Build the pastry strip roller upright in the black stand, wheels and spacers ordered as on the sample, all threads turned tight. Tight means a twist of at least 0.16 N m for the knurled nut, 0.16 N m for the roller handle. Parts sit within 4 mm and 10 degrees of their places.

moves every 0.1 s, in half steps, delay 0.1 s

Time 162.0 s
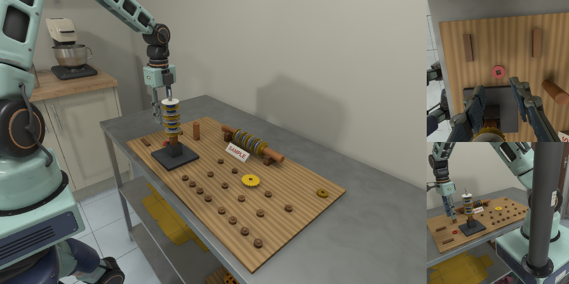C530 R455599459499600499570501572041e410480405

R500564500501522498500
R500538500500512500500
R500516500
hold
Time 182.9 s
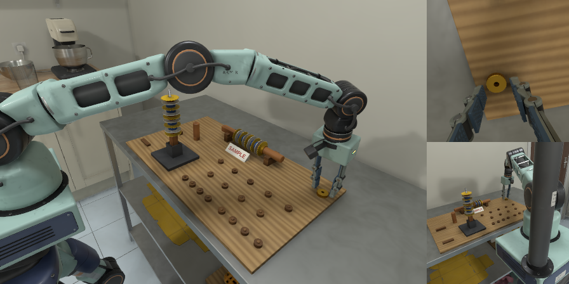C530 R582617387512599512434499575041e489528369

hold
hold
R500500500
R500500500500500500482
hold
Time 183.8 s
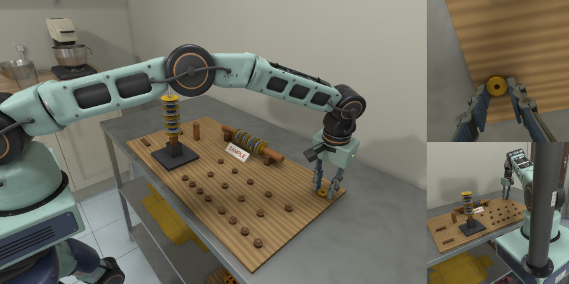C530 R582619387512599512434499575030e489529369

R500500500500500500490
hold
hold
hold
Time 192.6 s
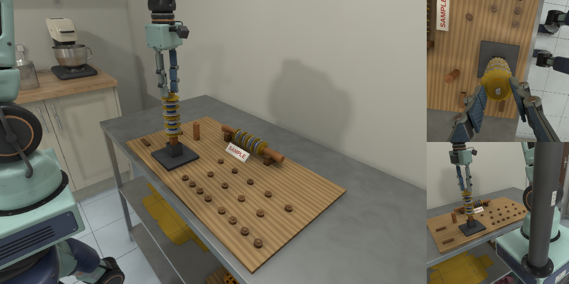C530 R466559436499600500461499408040e417463368

R500500500500408500500
R500500500500440500500
hold
hold
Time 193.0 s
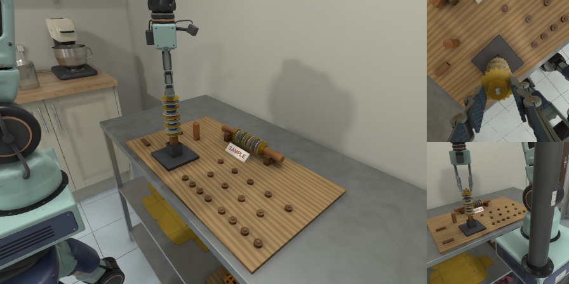C530 R466559436499600500522500402040e418463367

R500500500500500500485
hold
hold
hold
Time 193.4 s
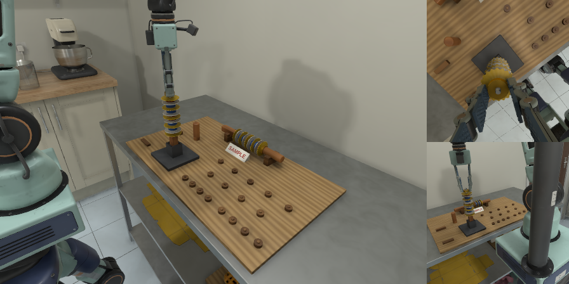C530 R466559436499600500524500403031e418463367

hold
R500500500500500500492
R500500500500502500500
R500502500500516500500
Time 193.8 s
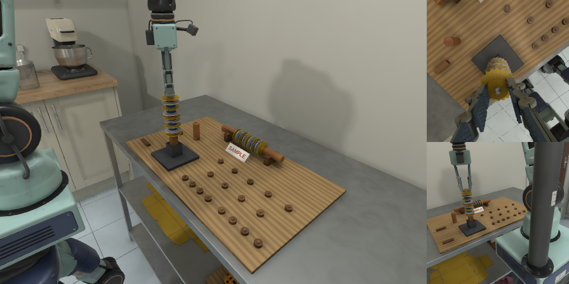C530 R466559436499600500523500403031e418463367

R500504500500534500500
R500504500500566500500
R500504500500592500500
R500504500500606500500
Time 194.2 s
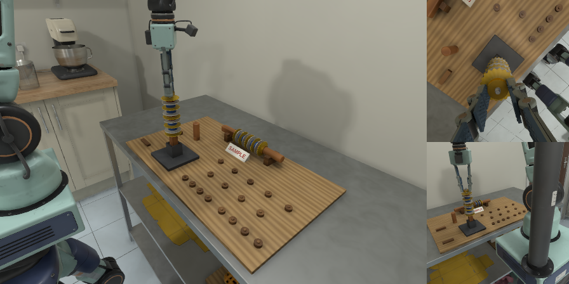C530 R466559436499600500496500400031e418463367

R500504500500610500500
R500502500500610500500
R500502500500608500500
R500502500500610500500
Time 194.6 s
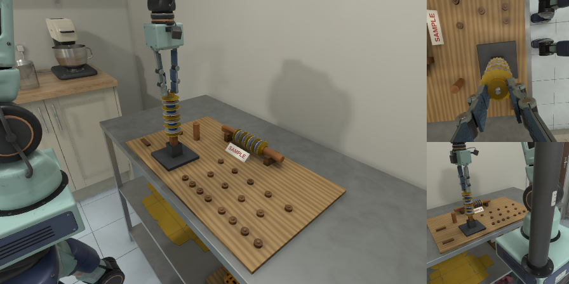C530 R466559436499600500426499433031e417463368

R500502500500608500500
R500502500500606500500
R500502500500608500500
R500502500500608500500
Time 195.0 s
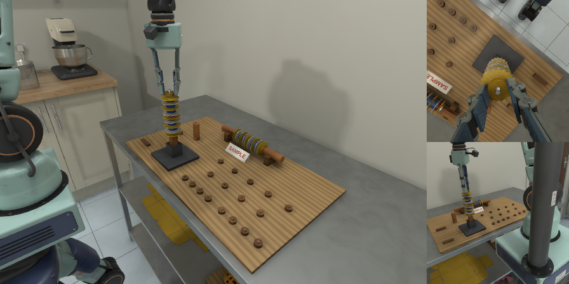C530 R466559436500600500402500519031e416463369

R500502500500608500500
R500502500500608500500
R500502500500610500500
R500502500500608500500e491500507
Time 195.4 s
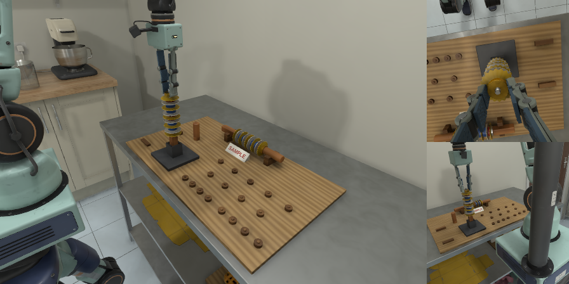C530 R466559436499600500438500578031e416463369

R500502500500608500500
R500502500500610500500
R500502500500608500500
R500502500500606500500
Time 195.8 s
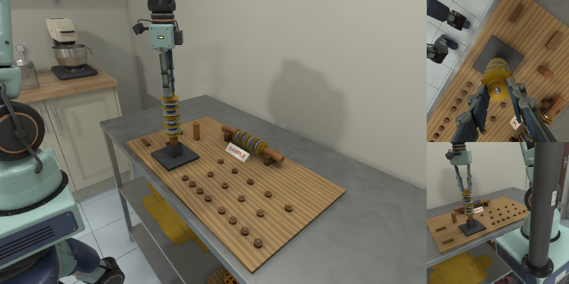C530 R466560436499600500525501597031e414463370

R500502500500608500500
R500502500500606500500
R499502502500608500500
R499502502500608500500
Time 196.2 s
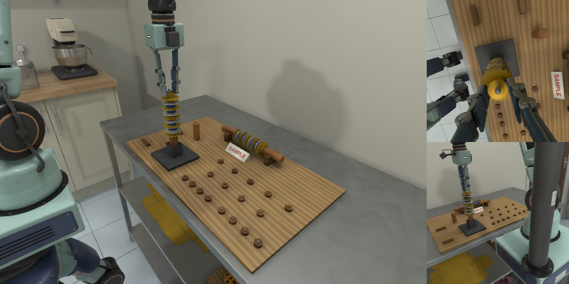C530 R466560436499600500582501557031e414463371

R500502500500598500500
R500502500500564500500
R500502500500522500500
hold
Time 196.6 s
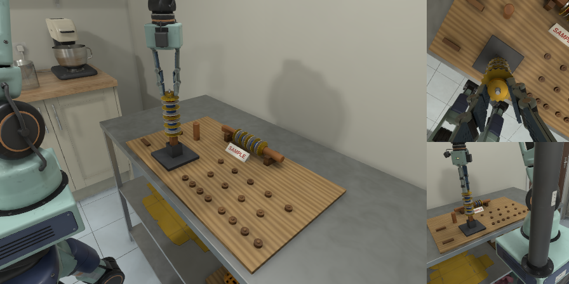C530 R466560436499600500600501494031e413463371

hold
R500502500500500500510
hold
hold
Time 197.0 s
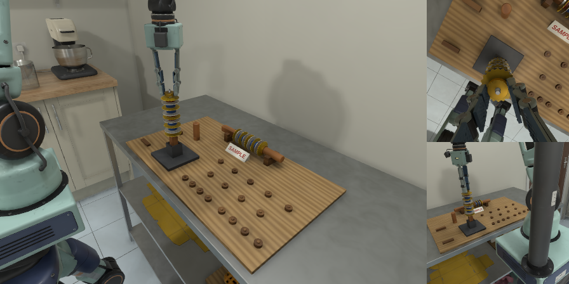C530 R466560436499600500600501492034e413463371

hold
R502498501500476500500
R502498501500434500500
R500500500500406500500
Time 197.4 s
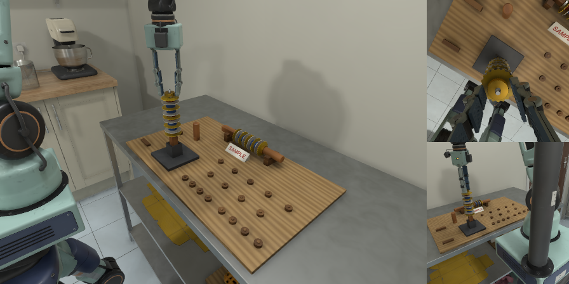C530 R466560436499600500600501499041e413463371

R500500500500398500500
R500500500500394500500
R500500500500396500500
R500500500500396500500
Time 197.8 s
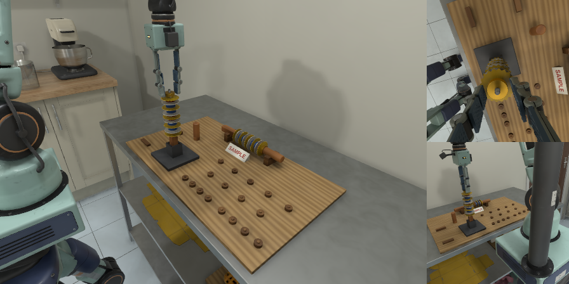C530 R466560436499600499574501567041e414463371

R500500500500398500500
R500500500500396500500
R500500500500396500500
R500500500500398500500
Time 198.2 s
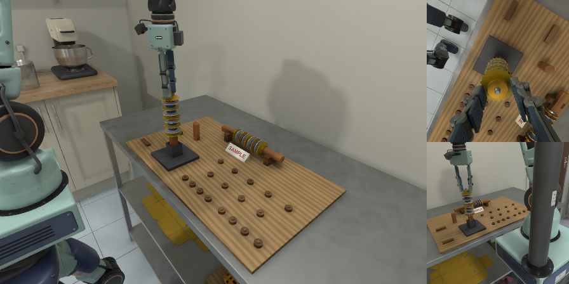C530 R466560436500600500504500600041e415463370

R499500502500398500500
R500500500500396500500
R500500500500396500500
R500500500500398500500
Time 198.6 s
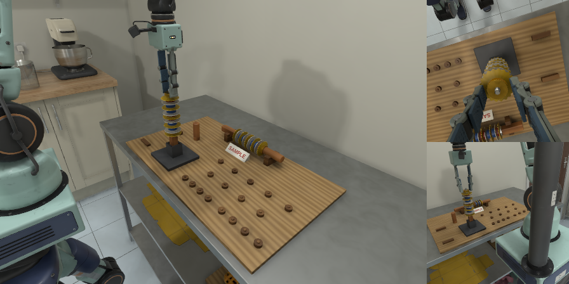C530 R466560436500600500433500574041e416463369

R500500500500396500500
R500500500500396500500
R500500500498396499500
R500500500498396499500
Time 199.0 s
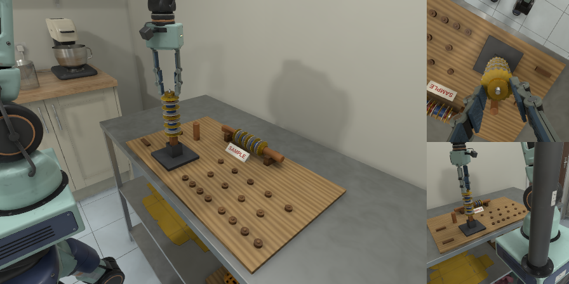C530 R466560436499600500400499495041e417463368

R500502500500396500500
R500502500500398500500
R500500500500398500500
R500500500500396500500
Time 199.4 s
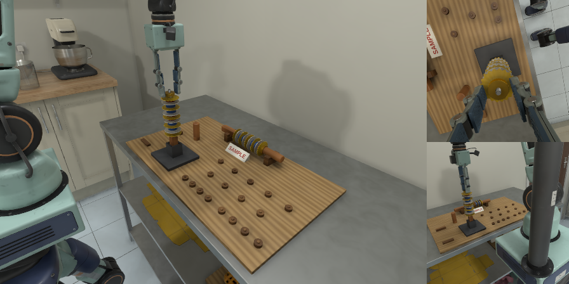C530 R466560436499600500433499426041e418463368

R500500500500396500500
R501500498500396500500
R500500500500398500500
R500500500500420500500
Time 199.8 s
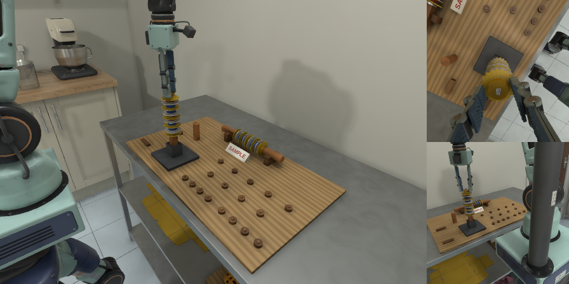C530 R466560436499600500495500400041e418463367

R500500500500460500500
hold
hold
R500500500500500500484
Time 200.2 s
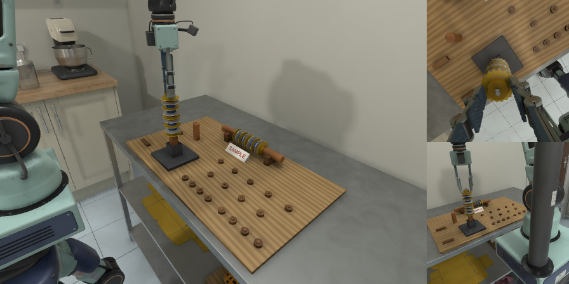C530 R466560436499600500532500405041e419463367

hold
hold
hold
hold
